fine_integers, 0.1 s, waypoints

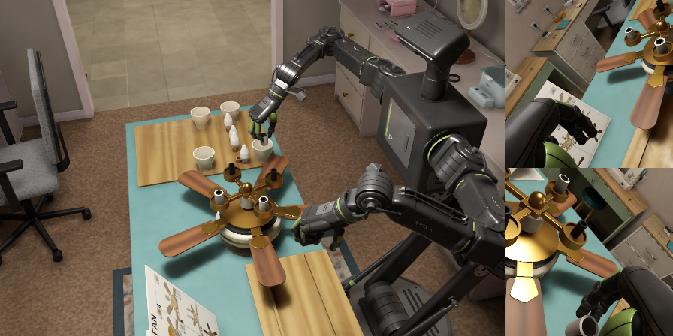R 421 -270 232, 1 0 -100, 95 32 0, 18, tips 15 29 124, 24 60 125, 5 63 125, -10 43 56, -22 42 51. L 433 344 367, 0 0 -100, -82 57 0, 49, tips 15 -15 124, 24 -78 125, 6 -79 126, -9 -40 66, -22 -39 60. Base. Camera 709 1088 1220, -14 -77 -63, -98 21 -4
42059,-26972,23192,18223,25504,14,1756,1491,2889,12409,2365,6002,12518,541,6289,12487,-1003,4253,5596,-2198,4197,5112,43304,34436,36728,14575,-27823,67,4851,1488,-1505,12380,2413,-7841,12550,610,-7871,12563,-950,-3968,6606,-2169,-3861,5954,0,0,0

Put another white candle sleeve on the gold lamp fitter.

42901,-14840,27127,18296,25597,43,335,1663,4710,11847,2185,5049,12211,577,5432,12144,-1011,4266,5560,-2127,4118,5077,43308,34512,36762,14605,-27800,124,4860,1469,-1433,12386,2415,-7824,12548,613,-7933,12560,-950,-3968,6613,-2119,-3795,5811,8,41,-2
